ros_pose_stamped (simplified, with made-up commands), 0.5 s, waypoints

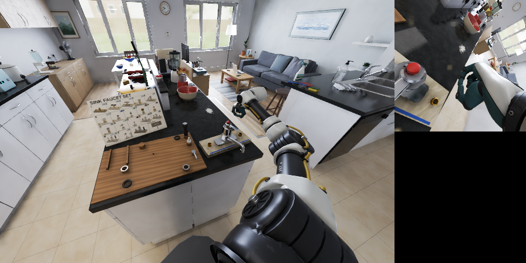R 415 -748 163, -5 -20 -98, 97 -25 0, 0, tips 17 41 104, 22 50 106, 7 44 64, -10 42 57, -22 41 52. Base. Head -42 38. Camera 57 -65 624, 58 -52 -63, -67 -74 0
pose: {position: {x: 0.4153, y: -0.7475, z: 0.1627}, orientation: {x: 0.786, y: 0.610, z: -0.081, w: 0.065}}
gripper: {position: 0.0000}
thumb: {thumb_x: 0.0172, thumb_y: 0.0406, thumb_z: 0.1038}
index: {index_x: 0.0219, index_y: 0.0505, index_z: 0.1058}
middle: {middle_x: 0.0069, middle_y: 0.0440, middle_z: 0.0643}
ring: {ring_x: -0.0100, ring_y: 0.0425, ring_z: 0.0568}
little: {little_x: -0.0220, little_y: 0.0413, little_z: 0.0515}
base: {forward: 0.0000, left: 0.0000, turn_left: 0.000}
head: {pan: -0.733, tilt: 0.671}

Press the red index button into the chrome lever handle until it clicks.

pose: {position: {x: 0.4562, y: -0.7003, z: 0.2105}, orientation: {x: 0.913, y: 0.397, z: -0.063, w: 0.076}}
gripper: {position: 0.0211}
thumb: {thumb_x: 0.0162, thumb_y: 0.0216, thumb_z: 0.1057}
index: {index_x: 0.0174, index_y: 0.0714, index_z: 0.1077}
middle: {middle_x: 0.0061, middle_y: 0.0435, middle_z: 0.0740}
ring: {ring_x: -0.0099, ring_y: 0.0407, ring_z: 0.0641}
little: {little_x: -0.0210, little_y: 0.0390, little_z: 0.0589}
base: {forward: 0.0001, left: 0.0001, turn_left: 0.000}
